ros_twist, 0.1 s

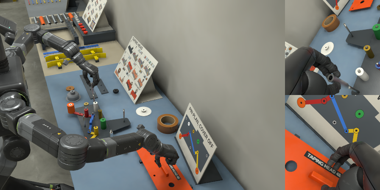R 578 -439 73, 0 0 -100, 100 0 0, 38, tips 15 20 124, 24 73 125, 6 73 125, -10 40 66, -21 39 60. L 409 175 171, 3 -7 -100, -76 64 -6, 6, tips 15 -36 124, 24 -57 126, 6 -58 125, -10 -37 59, -22 -42 51. Base. Camera 128 -1243 1063, 32 76 -56, 92 -38 1

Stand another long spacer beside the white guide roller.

right_twist: {linear: {x: 0.000, y: 0.000, z: 0.000}, angular: {x: 0.00, y: 0.00, z: 0.00}}
right_gripper: {position: 0.039}
right_thumb: {thumb_x: 0.000, thumb_y: 0.000, thumb_z: 0.000}
right_index: {index_x: 0.000, index_y: 0.000, index_z: 0.000}
right_middle: {middle_x: 0.000, middle_y: 0.000, middle_z: 0.000}
right_ring: {ring_x: 0.000, ring_y: 0.000, ring_z: 0.000}
right_little: {little_x: 0.000, little_y: 0.000, little_z: 0.000}
left_twist: {linear: {x: 0.004, y: -0.005, z: -0.019}, angular: {x: 0.00, y: 0.00, z: 0.00}}
left_gripper: {position: 0.000}
left_thumb: {thumb_x: 0.000, thumb_y: 0.000, thumb_z: 0.000}
left_index: {index_x: 0.000, index_y: 0.000, index_z: 0.000}
left_middle: {middle_x: 0.000, middle_y: 0.000, middle_z: 0.000}
left_ring: {ring_x: 0.000, ring_y: 0.000, ring_z: 0.000}
left_little: {little_x: 0.000, little_y: 0.000, little_z: 0.000}
cmd_vel: {linear: {x: 0.000, y: 0.000}, angular: {z: 0.00}}
